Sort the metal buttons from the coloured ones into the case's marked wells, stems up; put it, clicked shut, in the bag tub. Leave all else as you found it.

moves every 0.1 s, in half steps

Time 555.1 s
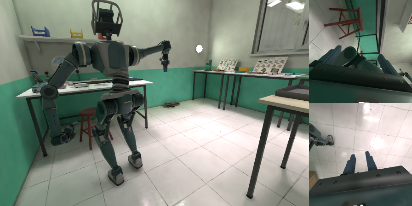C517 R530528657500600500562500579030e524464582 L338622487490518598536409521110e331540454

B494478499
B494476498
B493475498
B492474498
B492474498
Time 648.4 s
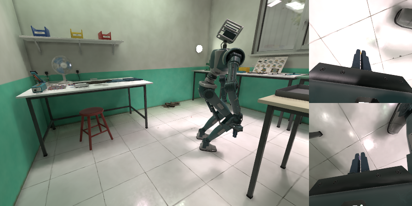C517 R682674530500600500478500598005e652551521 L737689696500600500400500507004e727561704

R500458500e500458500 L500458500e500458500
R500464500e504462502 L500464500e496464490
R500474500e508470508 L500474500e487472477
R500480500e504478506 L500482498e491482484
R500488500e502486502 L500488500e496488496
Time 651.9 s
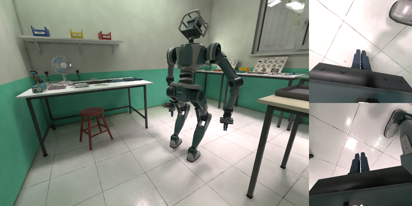C517 R667666545500600500406500533005e658542517 L555681680500600500441500419004e545552674

B471498541
B477499532
B483499523
B489500515
hold
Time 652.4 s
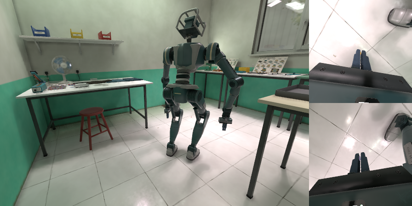C517 R664666546500600500403500522005e659542517 L538681667500600500451500413004e529552660

B499502504
B498505507
B496508513
B493511519
B491515524
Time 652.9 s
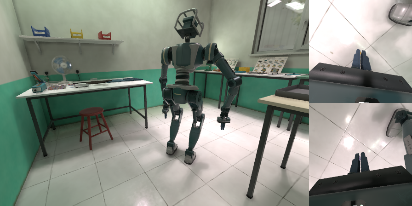C517 R662666550500600500402500518005e658542520 L530681666500600500455500411004e522552659

B490518529
B488521534
B487523539
B485526543
B484528547
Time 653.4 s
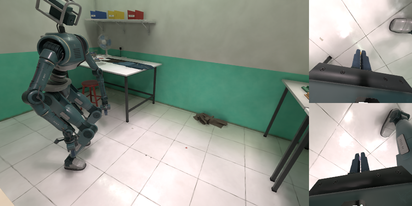C526 R357719464500600500452500588005e331595447 L364734640500600500402500479004e355605640

B482531551
B481532554
B480534556
B479535560
B478537562
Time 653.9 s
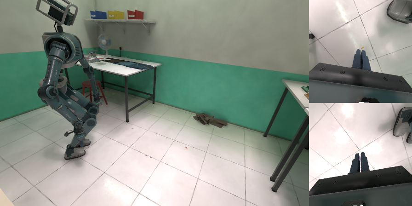C526 R362718487500600500437500577005e340595467 L336734660500600500408500461003e324605660

L500500500500500500497 B477538563
B477538563
B477538565
B477538565
B477538564
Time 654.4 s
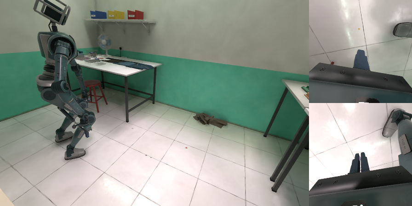C526 R361719515500600500420500560005e344595491 L295734678500600500420500440000e283605675

B477538563
B478536561
B479535560
B480534557
B481533554
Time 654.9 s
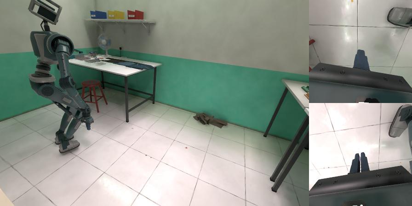C526 R353719544500600500408500538005e343595515 L249734686500600500437500422000e242605680

B482531552
B483529548
B485526544
B487524540
B488521536
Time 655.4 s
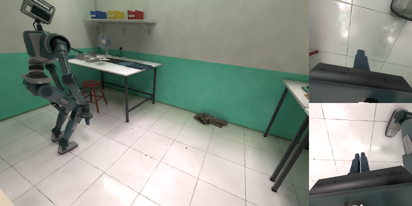C526 R344718563500600500403500522005e339595532 L217734684500600500451500413000e210605677

B490518530
B491515525
B493512520
B495509514
B498506509
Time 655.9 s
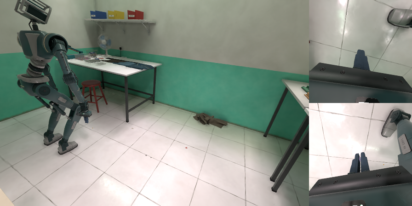C526 R338718570500600500401500515005e336595541 L203734682500600500458500409000e194605674

hold
hold
hold
hold
hold
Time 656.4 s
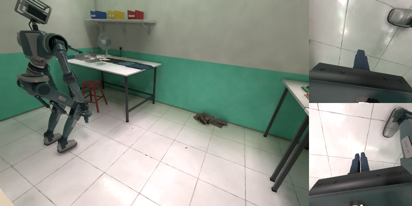C526 R338718571500600500401500514005e335595541 L202734682500600500458500409000e194605674

hold
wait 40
R522470539514476493500
R543438577529450488500
R554418596538440487500
R551412596538438487500
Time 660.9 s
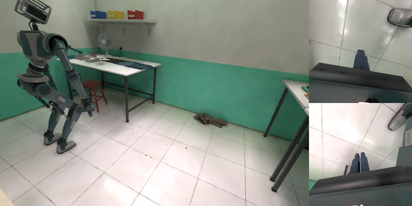C526 R346708584504598518401506486005e343587539 L202734682500600500458500409000e194605674

R548412594537440488500
R544416589533444491500
R538424580527450492500
R533430570524456492500
R530434563522460493500
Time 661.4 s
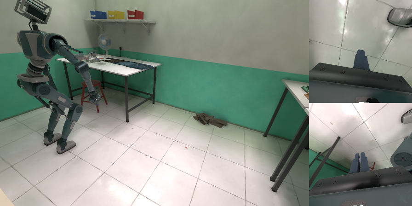C526 R356687607496589545420524445005e361572545 L202734682500600500458500409000e194605674

R528438559519462493500
R525444553513466494500
R523446549512470493500
R523446549512468493500
R521446548510466492500e524460533
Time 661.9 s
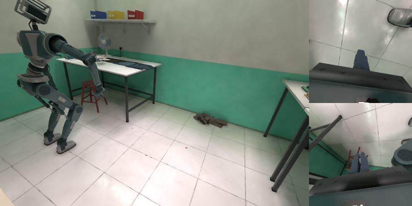C526 R363671621485583554443538427005e372559557 L202734682500600500458500409000e194605674

R525442553511466491500
R524438554509464489500
R529426565509458487500e515460524
R532416574507454483500e513460523
R536410577504452476500e511460527
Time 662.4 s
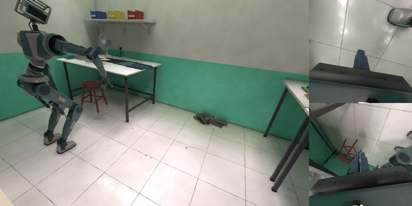C526 R371650640474581553482550415005e376548564 L202734682500600500458500409000e193605674

R536408579503452473500e510466528
R536406579500454471500e508468534
R538404580495456468500e509464544
R538402583494456462500e507456558
R541396587493456457500
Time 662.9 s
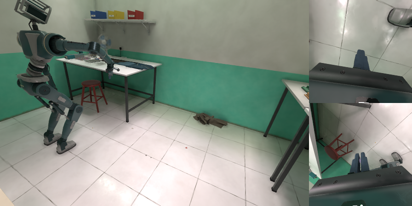C526 R381624662479589540533545417005e379538575 L202734682500600500458500409000e194605673

R538398583490460457500
R538398580488464456500
R536400577489468455500e490454573
R533398577489470452500e486456572
R531402573488472453500e479454575
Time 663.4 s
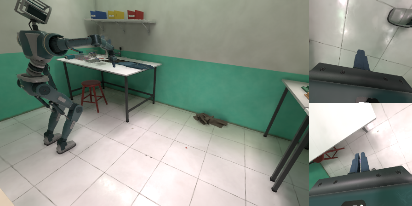C526 R391597683508596528571514431005e377525594 L202734682500600500458500409000e194605673

R527414564489478459500
R518450538493488474500
R507484512
hold
hold
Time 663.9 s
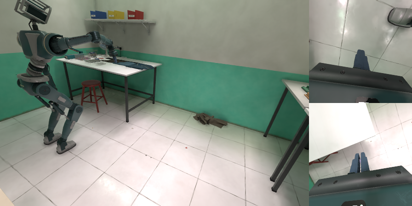C526 R394588690521594525577500437005e373519603 L202734682500600500458500409000e194605673

hold
hold
B502502504
B506506512
B511512522
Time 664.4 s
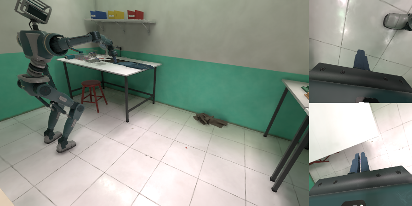C526 R391588696520594526579500438005e373519606 L200734683500600500460500408000e192605674

B516518532
B520523541
B524528549
B527532556
B529535561
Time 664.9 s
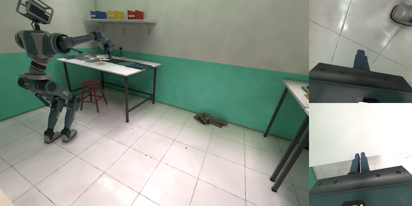C526 R365588737515595529588500453005e363519643 L178734691500600500477500403000e174605680

B530537564
B532539568
B532539569
B531538567
B530537565
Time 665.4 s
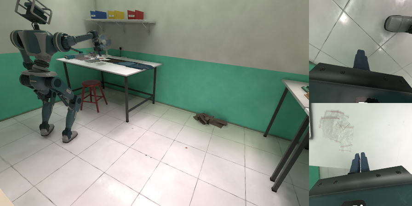C526 R315588786508595532597500476005e338519695 L146734696500600500502500400000e145605684

B529535562
B527532557
B523528549
B520523541
B516518533
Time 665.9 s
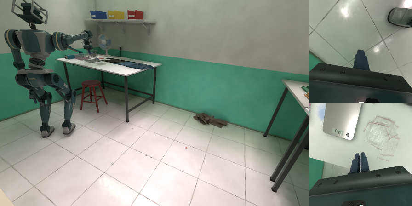C526 R270588815502595532600500495005e308519731 L122734694501600500521500402000e122605682

B511513524
B507507514
B504501506
B509495509
B519488521
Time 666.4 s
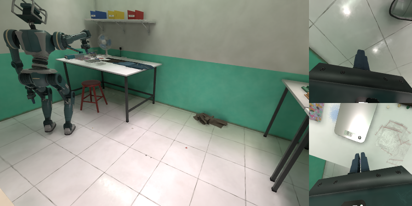C526 R261587821500594533600500500005e300519741 L118734693500600500525500403000e117605681

B532482535
B542476545
B550473553
B554471557
B556470560
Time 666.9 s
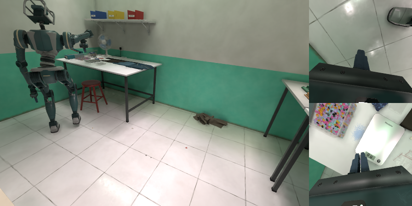C526 R237588857494594532598500519005e292519780 L121734704500600500543500410000e121605691

B554471558
B549474552
B541477545
B532482536
B520488523
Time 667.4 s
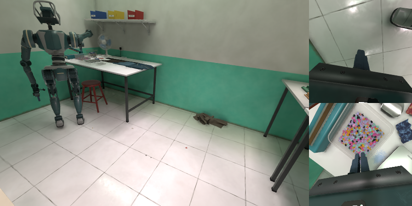C526 R210588884489595530594500535005e276519821 L121734714500600500558500418000e124605702

B509495510
hold
hold
hold
hold
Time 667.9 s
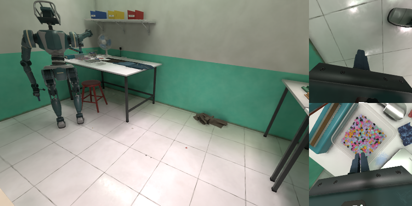C526 R209588885488595531593500536005e274519824 L121734714500600500558500419000e125605703

hold
hold
hold
hold
hold
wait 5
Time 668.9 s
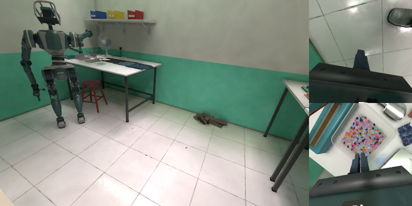C526 R209588885488594531593500536005e274519825 L121734714500600500558500419000e125605703

R495534518494500498500
R491566535489500495500
R489580541486500496500
R491572539486500496500
R492568531491500496500
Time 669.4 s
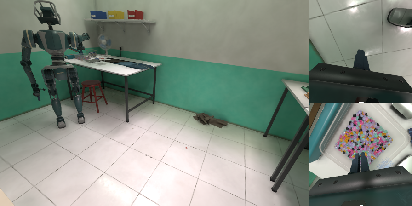C526 R206604894492598520593500536005e261530828 L121734714500600500558500419000e125605703

R492562523
R495552518500500500500
R497544512
R498528506
hold
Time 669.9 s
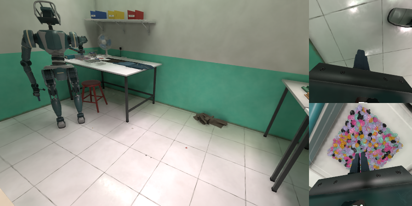C526 R206616897492598519593500536005e252540828 L121734714500600500558500419000e125605703

hold
hold
hold
hold
hold
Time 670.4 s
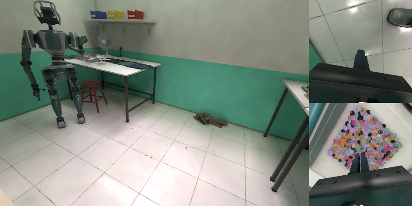C526 R206616897492598520593500536005e252540828 L121734714500600500558500419000e125605703

hold
hold
R500500500500500500511
hold
hold
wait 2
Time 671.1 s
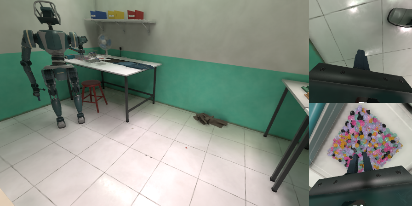C526 R206616897492598520593500536016e252540828 L121734714500600500558500419000e125605703

hold
hold
R503460492
R504422483500500500512
R509404475503500502500
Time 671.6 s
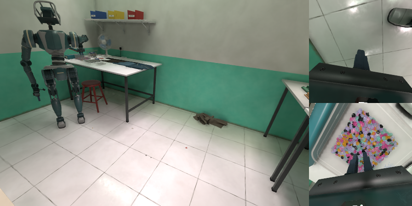C526 R206607896492598520593500536017e256534828 L121734714500600500558500419000e125605703

R509412468506500502500
R509418461512500503500e568430485
R507426457517500507500e571438480
R507456468513500506500
R501488488
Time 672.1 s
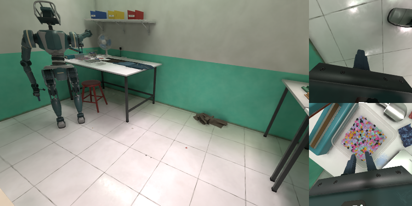C526 R208588886488594531593500536028e273519825 L121734714500600500558500419000e124605703

hold
hold
B499501500
B494504500
B485509500
